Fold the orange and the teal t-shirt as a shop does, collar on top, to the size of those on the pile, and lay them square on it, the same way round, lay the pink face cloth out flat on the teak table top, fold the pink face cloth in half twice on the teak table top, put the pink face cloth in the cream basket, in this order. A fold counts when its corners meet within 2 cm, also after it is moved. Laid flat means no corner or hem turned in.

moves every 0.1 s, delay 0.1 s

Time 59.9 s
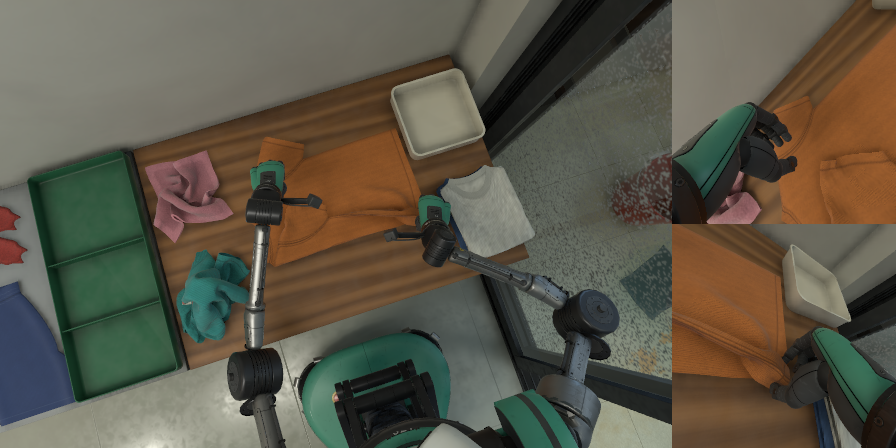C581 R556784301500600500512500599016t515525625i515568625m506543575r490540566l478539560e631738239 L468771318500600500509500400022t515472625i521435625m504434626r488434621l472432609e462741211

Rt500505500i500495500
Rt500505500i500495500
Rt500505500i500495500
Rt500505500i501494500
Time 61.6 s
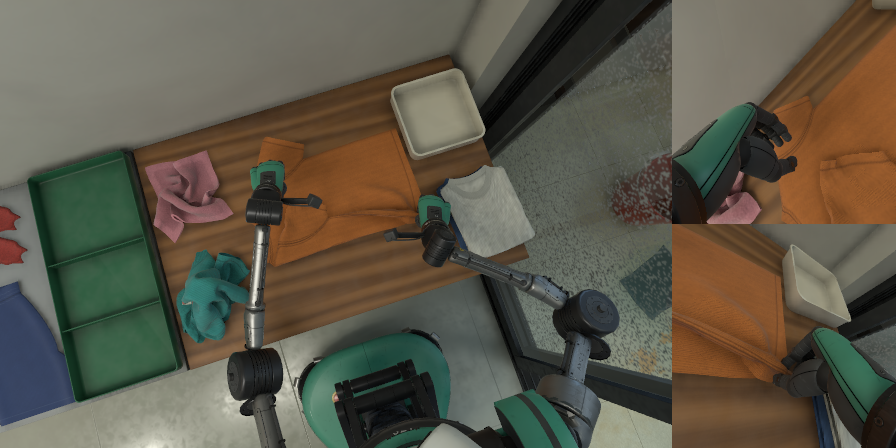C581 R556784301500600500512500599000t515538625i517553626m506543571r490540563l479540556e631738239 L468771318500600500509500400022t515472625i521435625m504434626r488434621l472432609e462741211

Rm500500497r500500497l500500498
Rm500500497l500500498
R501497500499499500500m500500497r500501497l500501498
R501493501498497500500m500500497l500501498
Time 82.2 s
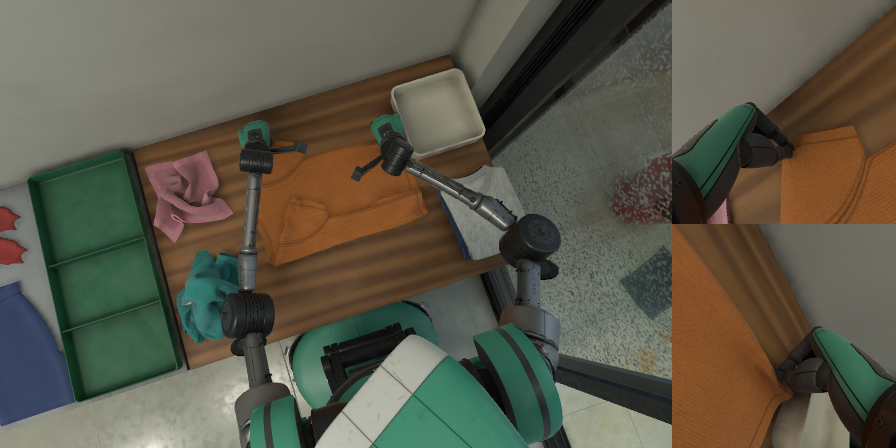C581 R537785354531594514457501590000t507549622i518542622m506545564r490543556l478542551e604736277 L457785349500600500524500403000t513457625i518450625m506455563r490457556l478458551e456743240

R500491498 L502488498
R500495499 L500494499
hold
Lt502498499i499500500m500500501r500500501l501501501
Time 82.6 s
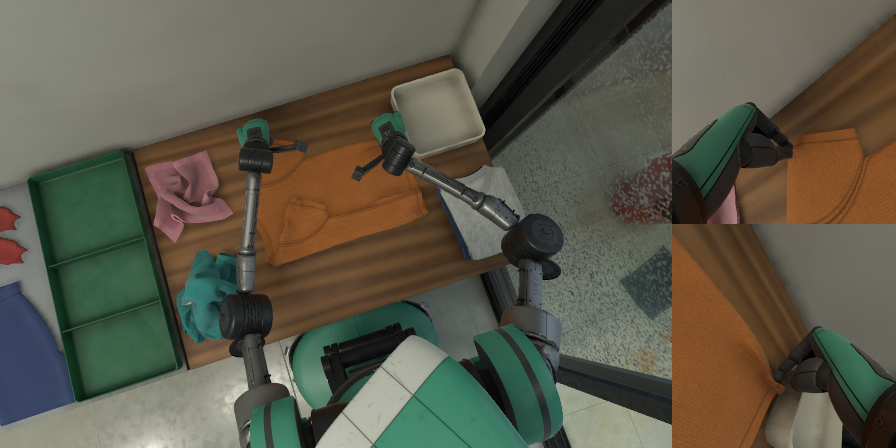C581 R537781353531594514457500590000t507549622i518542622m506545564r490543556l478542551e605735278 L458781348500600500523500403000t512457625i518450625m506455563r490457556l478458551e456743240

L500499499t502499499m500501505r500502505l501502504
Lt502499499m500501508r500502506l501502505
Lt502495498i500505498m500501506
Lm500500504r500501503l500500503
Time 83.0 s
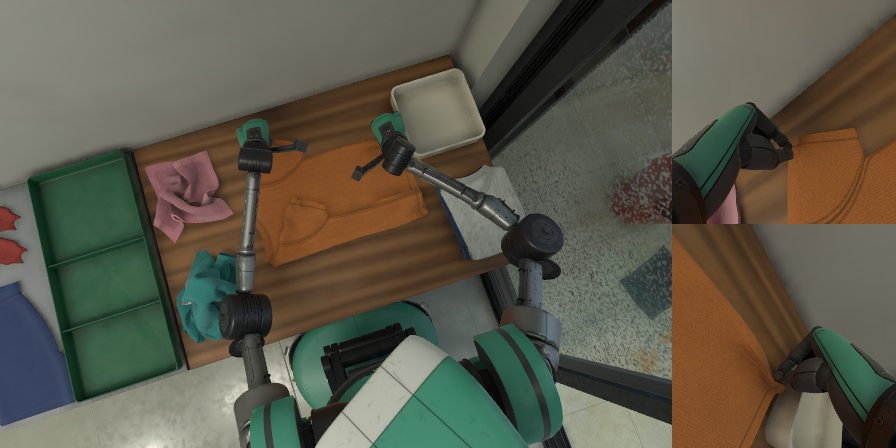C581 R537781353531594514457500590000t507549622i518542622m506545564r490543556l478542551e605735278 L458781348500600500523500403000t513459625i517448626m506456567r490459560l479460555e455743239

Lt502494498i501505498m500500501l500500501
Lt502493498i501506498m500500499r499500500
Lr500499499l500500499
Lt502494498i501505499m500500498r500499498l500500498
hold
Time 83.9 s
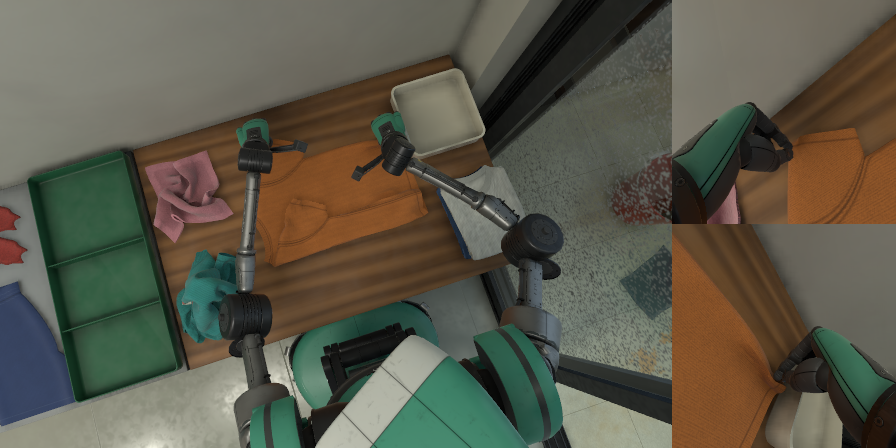C581 R537782353531594514457501590000t507549622i518542622m506545564r490543556l478542551e605735278 L458781348500600500523500403000t514459624i517448626m506456569r490459561l478460555e455743239

hold
hold
hold
Lt501496498
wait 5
Rt508506499i500498499m500499500r500499501l500500501 L500500500t501499499i500500501l501500500
R501499499t508492502i498511503m500498504r500500503l500499503 Lt501508500i499491501m500500503r500500502l501500502
Rt508479502i497525504m500498508r500498508l501498507 Lt501516501i498483501m500500505r500499503l501501503
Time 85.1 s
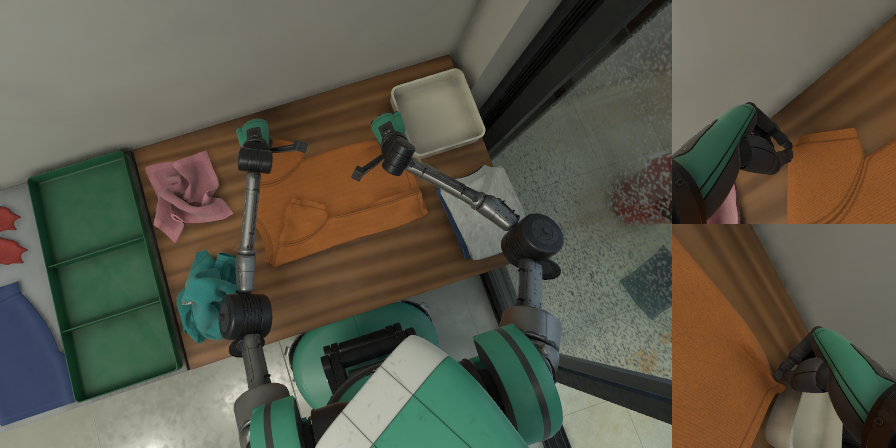C581 R537782353531594514457501590000t507548623i518542622m506545564r490543557l478542551e605735278 L458781348500600500524500403000t514460623i517447626m506456569r490459561l479460555e455743239

Rt508477502i497526503m500499505r500499505l501498504 Lt500516501i498483500m500500505r500499503
Rt507479502m500500506 Lm500500502r500500502l500500502
Rr500500502l500500502 Lt500504500m500500501l500500502
Rm500500502 Lr500501501
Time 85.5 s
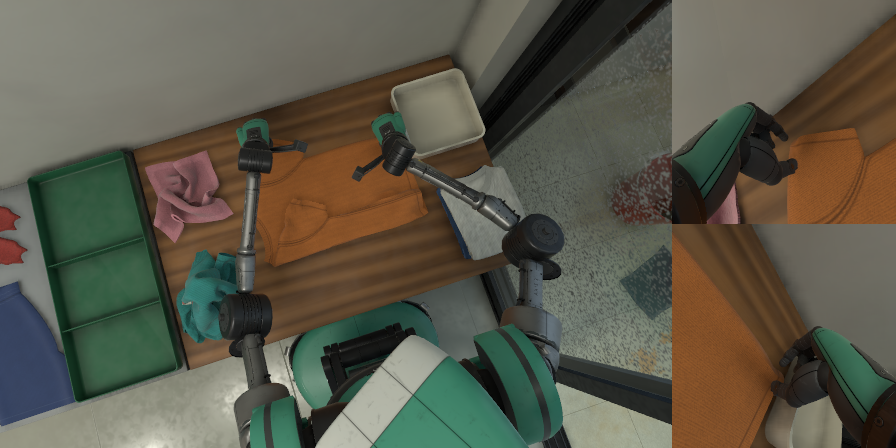C581 R538781353531594514457501590014t515526624i515567625m506543572r490541562l478539556e605735277 L458781348500600500523500403017t514476624i515430626m506457574r490458564l479461558e456743240

Rm500500501r500500502 Lt501500500r500501501
Rm500500501l500500502
Rr500499501 Lr500501501
R500499500l501500501 L500500501t500499500
Rr500499501
R500498499
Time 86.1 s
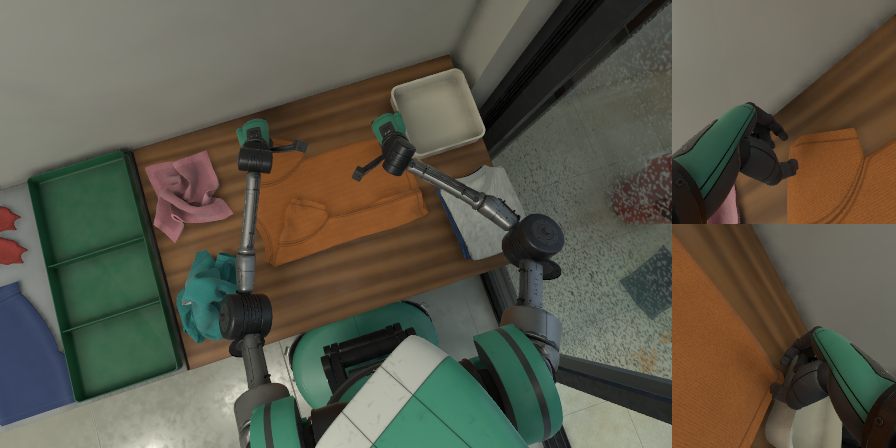C581 R538781353531594514457501590017t515524624i515569625m506543574r490541565l478539560e605735277 L458781348500600500524500403018t515476624i515429626m506457574r490460566l479461560e456743240

L501500501
R500498499
R500498499
R500498499 L500500501
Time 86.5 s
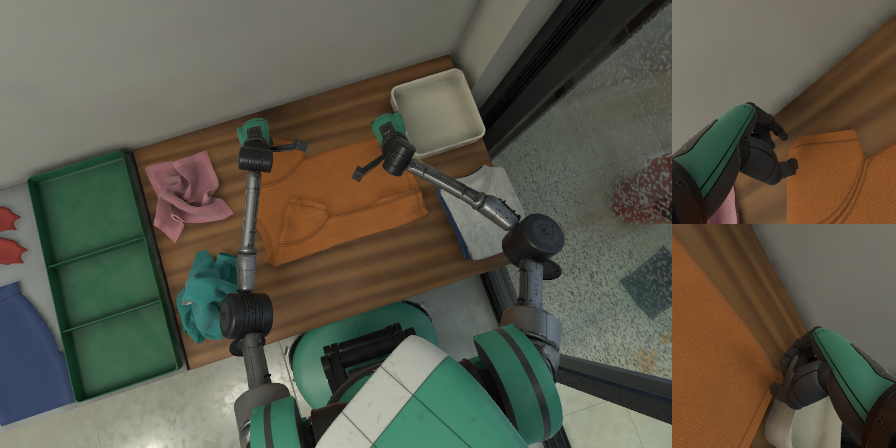C581 R538781352531594514457501590017t515524624i515569625m506543574r490540566l479540560e606735277 L458781348500600500523500403017t515475624i515429626m506457574r490460566l479461560e456743240

R500498499
hold
R501499499
hold
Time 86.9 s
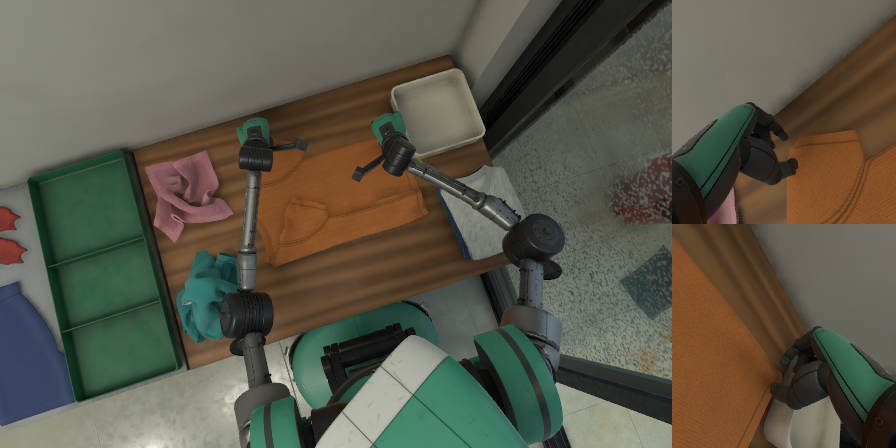C581 R538780352531594514457500590017t515524624i515569625m506543574r490540566l479540560e606735277 L458781349500600500524500403017t515475624i515429626m506457574r490460566l479461560e456742240

hold
L500500500
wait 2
R500500500 L501499498
R501502500500501501500 L502500495
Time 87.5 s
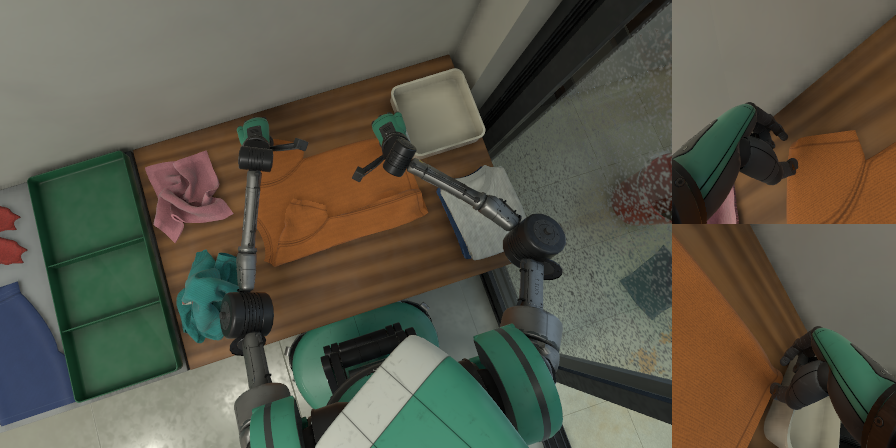C581 R538780352531594514457501590017t515524624i515569625m506543574r490540566l479540560e606735277 L458781349500600500523500403017t515475624i515429626m506457574r490460566l479461560e456742240

R501504500500503502500 L502502492
R502505501499504502500 L502504491
R501505501499503502500 L501505493
R501506500 L501506496
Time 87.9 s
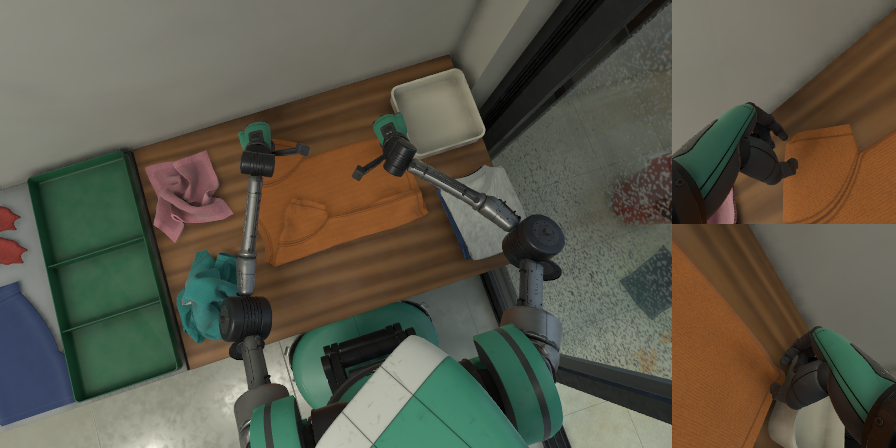C581 R538782352529595512460500592017t515524624i515569625m506543574r490540566l479540560e606735277 L459782346500600500524500403017t515475624i515429626m506457574r490460566l479461560e455745238

R500507499500501501500 L501508498
R500507500 L501510498
R500506500 L501511499
R500505500 L500509499i499501500
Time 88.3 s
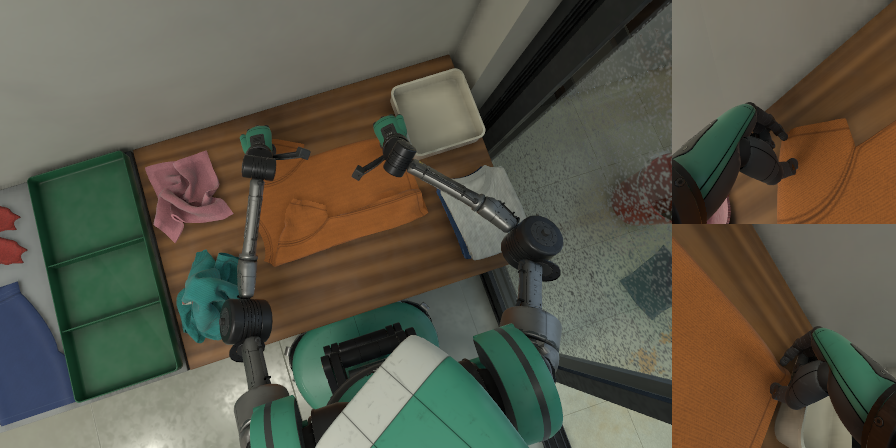C581 R538785352528595512462500592017t515524624i515569625m506543574r490540566l479540560e606736277 L459786345500600500524500403017t515475624i515429626m506457574r490460566l479461560e455747237

L500505500
hold
Li500502499
hold
Li500502499
L500503499i500502499
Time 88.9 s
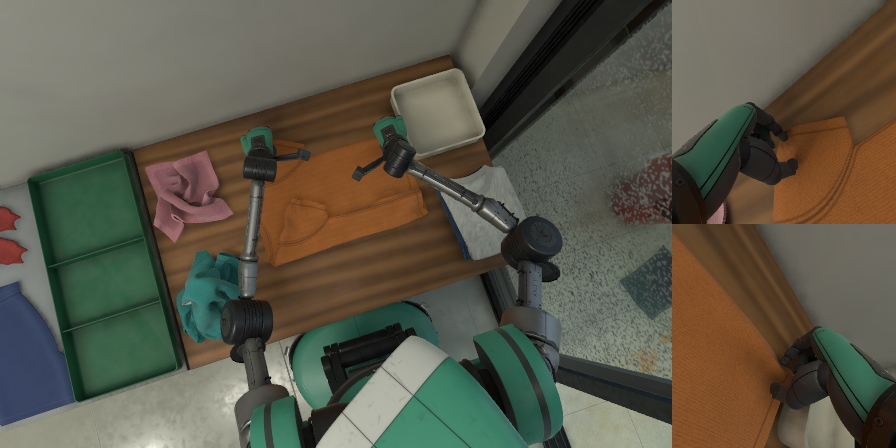C581 R538786352528595512462500592017t515524624i515569625m506543574r490540566l479540560e605737277 L459787345500600500523500403016t515475624i515432625m506457574r490460566l479461560e455747237

Lt501496499i501504499
Lt501490498i501509498m500500497r500500497l500500498
Lt502486497i502512498l501500497
Li501510498m500500497r500500497
R500500500 Lt500495499i500504499m500500497r500500497l501499497
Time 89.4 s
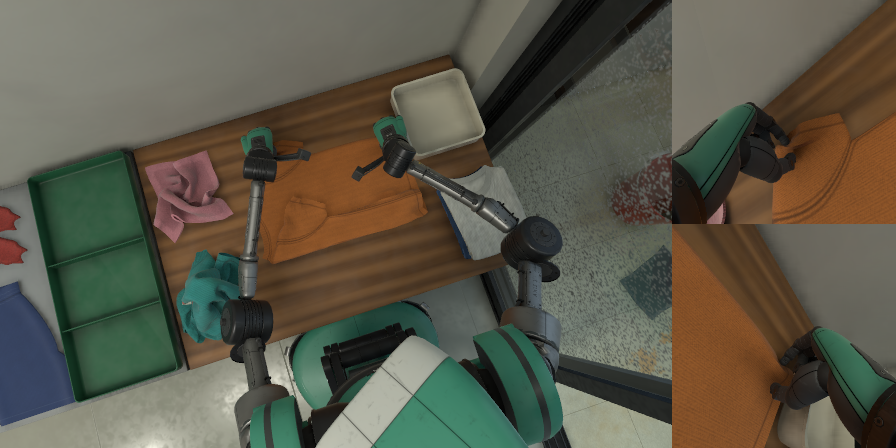C581 R538786352528595512461500592017t515524624i515569625m506543574r490540566l479540560e605737277 L459787345500600500523500403001t516465622i517442623m506457571r490460563l479461557e455747237

Lt499500501i499499501m500500497r500500497
Lt499502501m500500497r500500497l500500498
Lt499503501i499497501m500500497r500499497l500500498
Li499497501r500499499l500499498
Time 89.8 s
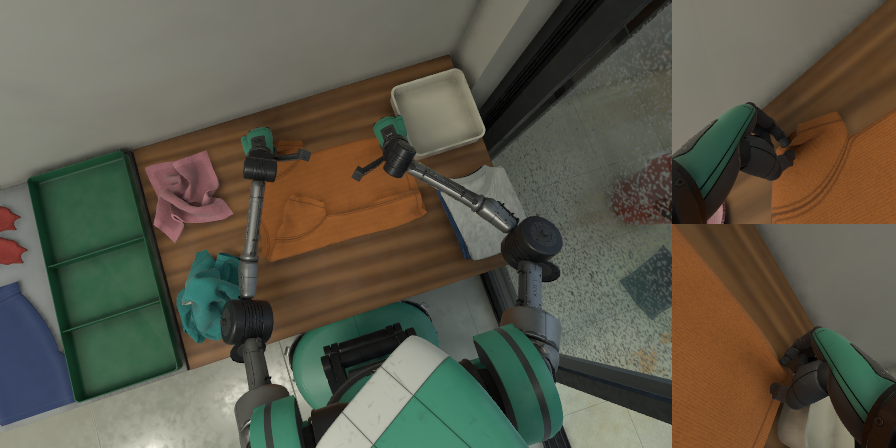C581 R538786352528595512462500592017t515524624i515569625m506543574r490540566l479540560e605737276 L459787345500600500523500403000t516463622i516443623m507456568r490460560l479461555e455747237

Rt501504500i500495500 L499501499t500499500i500501500r499498499l500499499
L500501498t500495499i501505499m500499499l500499499
Rt500504500i500495500 L500501497t500494499m500499498r500499498l500499499
Rt500504500i500494500 L500501496i501505499m500499498r500499498l500499498
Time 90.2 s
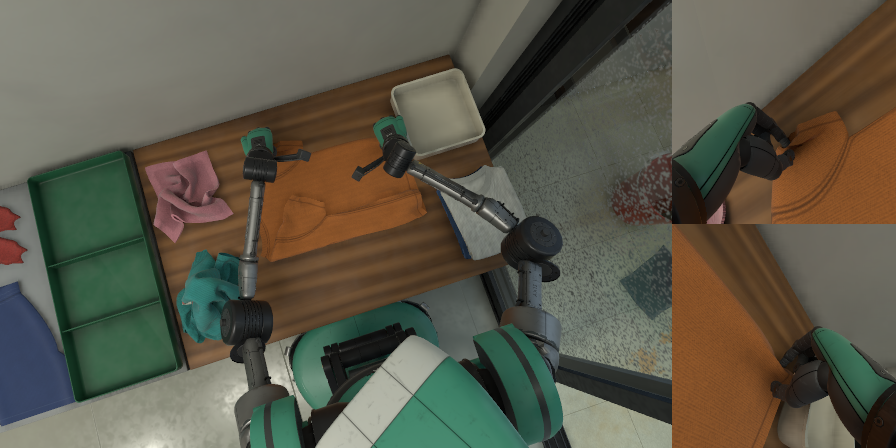C581 R538786352528595512462500592012t515528624i515565626m506543574r490540566l479540560e605737276 L459787345500600500523500403000t516462622i517445623m507456566r490458559l478459553e455748236

L500501496t500495499m500499498r500499498
Rt500504500i500494500 L501501496m500500498
Rt500504500i501494500 L501501496i500506498
Rt500504500i501494500 L501502496t500495498r500499499
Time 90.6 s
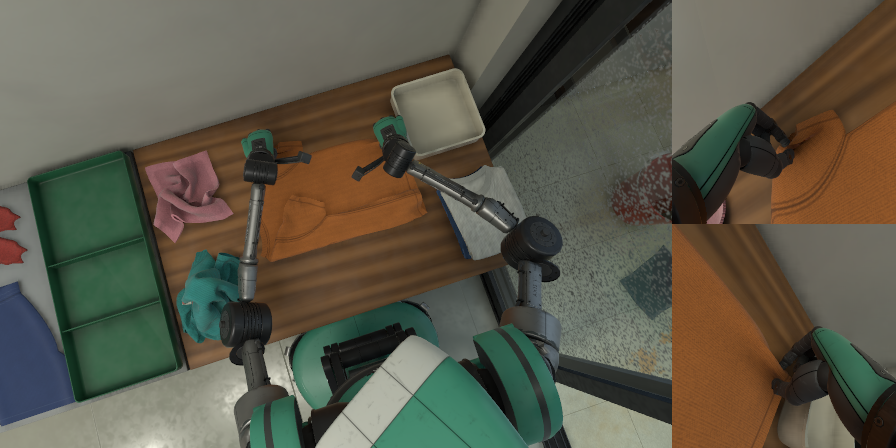C581 R538786352528595512462500592005t515531624i516559626m506543574r490540566l479540560e605737277 L460787343500600500523500403000t516461622i517445624m507455563r490457557l478458551e455749235

Rt500504500i501493500 L500502496i501506498
Rt500504500i501494499 L500501496
Rt500505500i501494499 L500501496
Rt500506500i501494499
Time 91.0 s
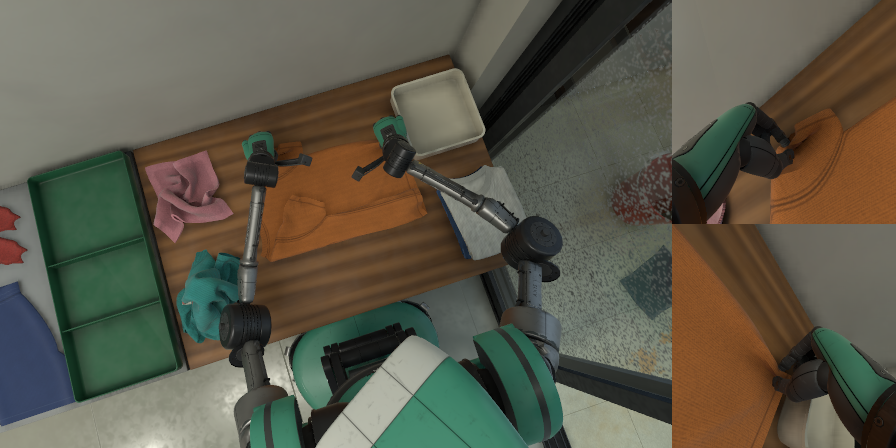C581 R538786352528595512462500592000t515535625i517553626m506543574r490540566l479540560e605737277 L460787342500600500523500403000t516461622i517445624m507455563r490457556l478458551e454750234

Rt500507500
Rt500508499
Rt501508497i501494498
Rt501513496i501490496m500500498r500500498l500500498
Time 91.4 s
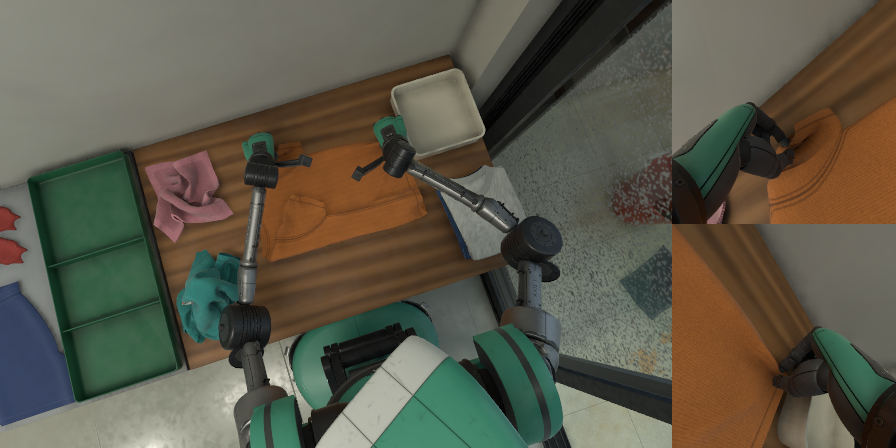C581 R538786352528595512462500592000t514536626i517552626m506543574r490540566l479540560e605737277 L460787342500600500524500403000t516461622i517445624m507455563r490457556l478458551e454750234

Rt502517494i502486494m500500497r500500497
Rt502519494i502486494m500500497l501500497
Rm500500497r500500497
Rm500500497r500500497l501501498
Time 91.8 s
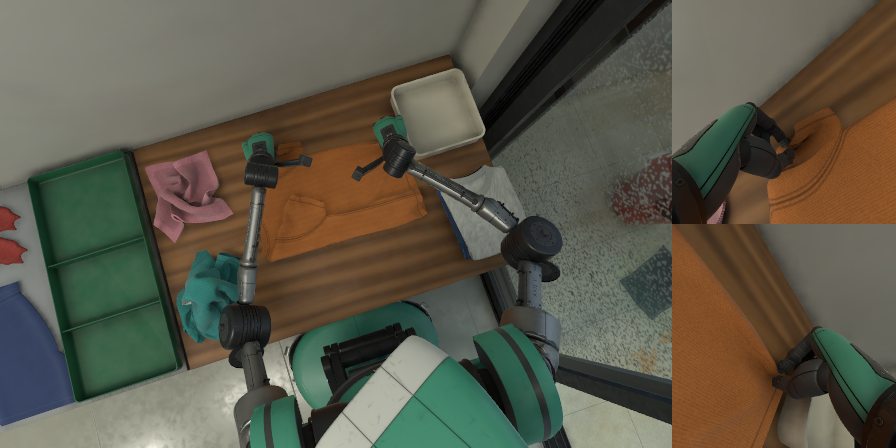C581 R538786352528595512462500592000t514535626i523547624m506543571r490540563l479540557e605737277 L460787342500600500524500403000t516461622i517445624m507455563r490457556l478458551e454750234

Ri494493497m500500497l500500498
Rm500500497r500500497l500500498
R500500500i496492496m500500497l500500498
Ri501489495m500500497r500501497l500501498
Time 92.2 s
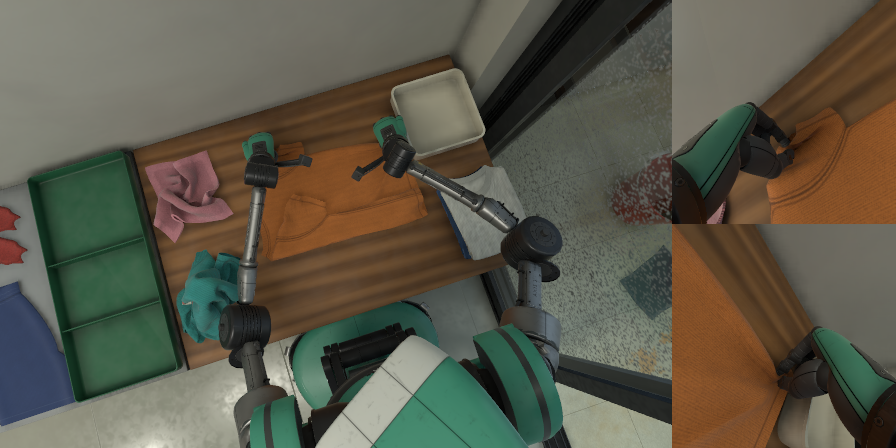C581 R538786352528595512462500592000t506538624i517548624m506544567r490540560l479540554e605737277 L460787342500600500524500403000t516461622i517445624m507455563r490457556l478458551e454750234

Rm500500497l500501498
Rr500501498l500501498
Rt507513496i497491496m500501498r500501499l500501498
Rt506509498i496495498r500502499
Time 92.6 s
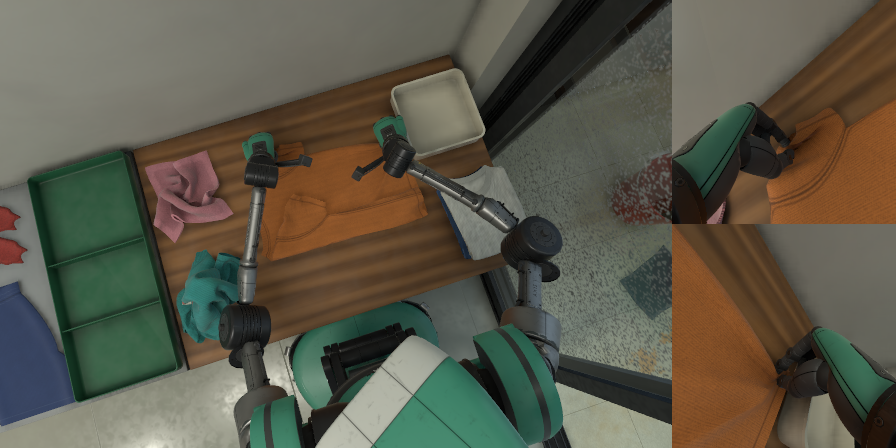C581 R538786352528595512462500592000t509539624i523547624m506544564r490541557l478541552e605737277 L460787342500600500524500403000t516461622i517445624m507455563r490457556l478458551e454750234

Rt507508498i497495498m500501501r500501500l501500501
Rm500500502r500500501
Rm500500503r500500502l501499502
hold
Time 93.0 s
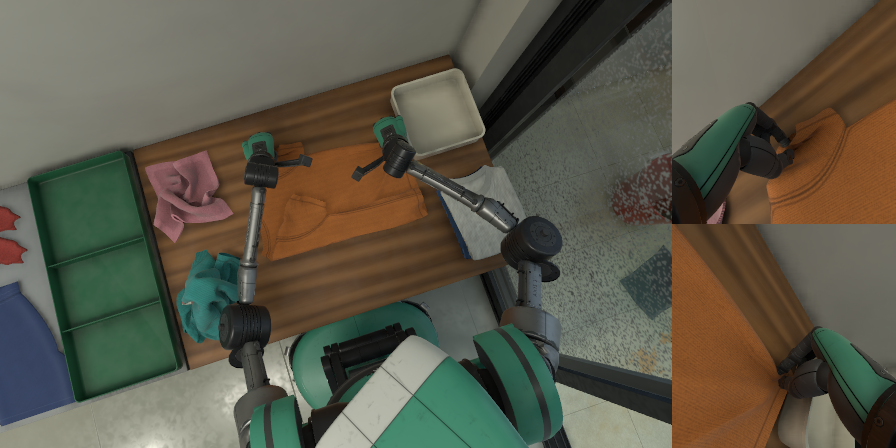C581 R538786352528595512462500592000t506539624i518548625m506544565r490542558l479541552e605737277 L460787342500600500524500403000t516461622i517445624m507455563r490457556l478458551e454750234

hold
Rt510510498i501493497
hold
Rm500500499
Ri501492497
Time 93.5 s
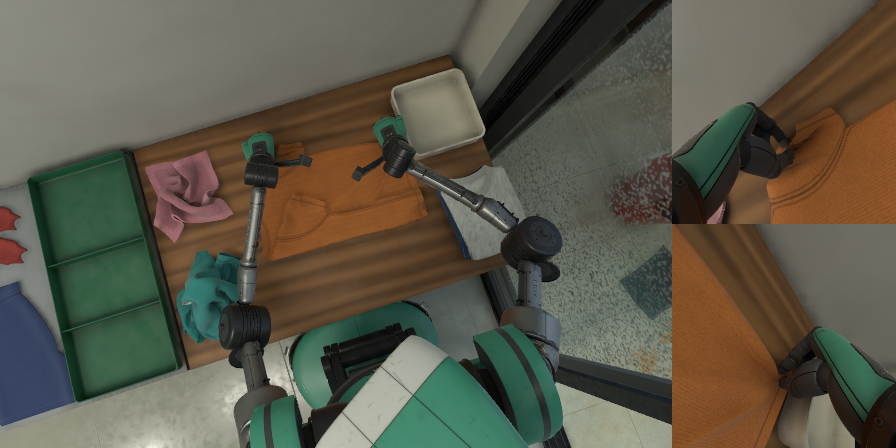C581 R538786352528595512462500592000t506539624i518549625m506545566r490542559l479541553e605737276 L460787342500600500524500403000t516461622i517445624m507455563r490457556l478458551e454750234

Rr499500499
R500497500501500501500t509510498m500500499l500500499 L500496498
R501495499502499501500i501491497 L500490497501500500500
R502493498502499502500l500501499 L501484495502499501500
R502491496503499503500m500500499r500501499 L503482493502499501500e492501495
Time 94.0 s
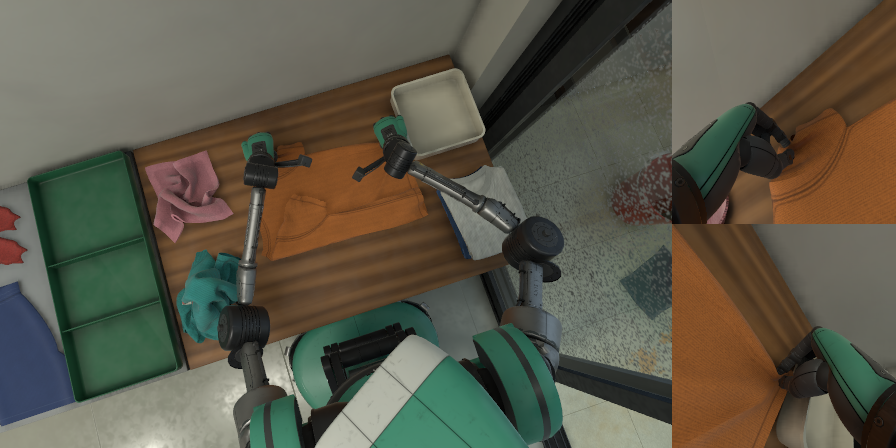C581 R538785352527595513461498592000t506539624i517548625m506545565r490542558l478541552e606737276 L460785341500600501524501403000t516461622i517445624m507455563r490457556l478458551e453751233

R502490495503499504500t510512497i502491496 L504481489502499501500e491502493
R503491494504498504500m500500499r500501499l500500499 L504480487503499500500
R504491492505499504500 L505479482504498501500
R505491488506499504500t509513497i500491496m500500499r500500499 L507480477505498501500
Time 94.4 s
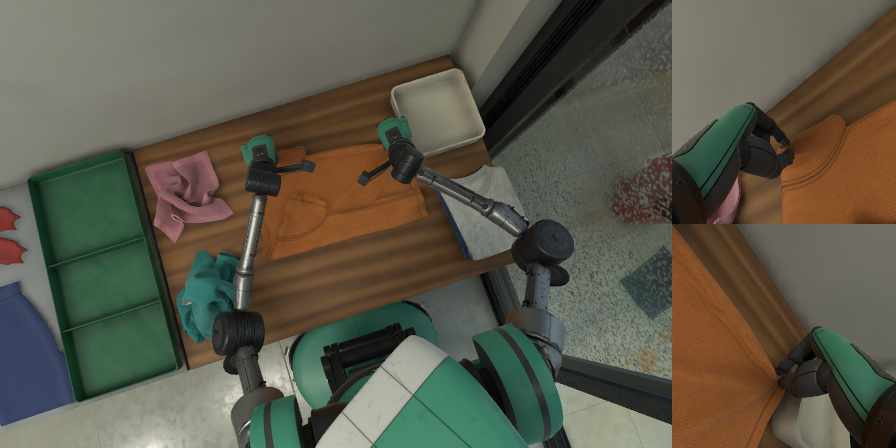C581 R539781350522596519459492591000t507538624i519547624m506545564r490543557l478542552e611736275 L461777337499600505525505403000t516461622i517445624m507455563r490457556l478458551e450752230

R506491484507499505500 L510480470506498502500
R507492482507500505500 L511483466506497502500
R508494482507500506500t510514497i502490496 L511489464506497502500
R507497482507500506500i502488495 L511495464506498502500
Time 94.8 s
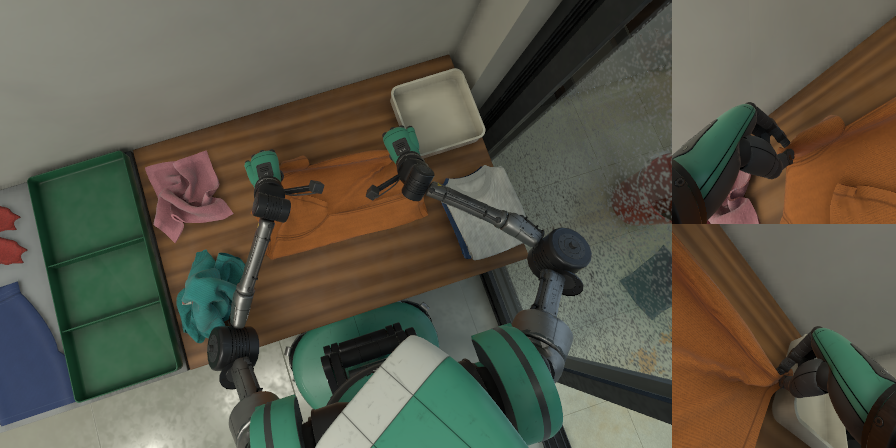C581 R541778344515595528460480590000t506539624i517549625m506545563r490543556l478541551e619736270 L465770325496599514529515405000t516461622i517445624m507455563r490457556l478458551e446758222

R507501483506501505500t509514496 L511502465506499502500
R507503483506501505500t509514496e516497488 L511507467506500502500
R507504485505501505500i502487495 L509511470505500501500
R506504487504501505500 L508512473504500501500
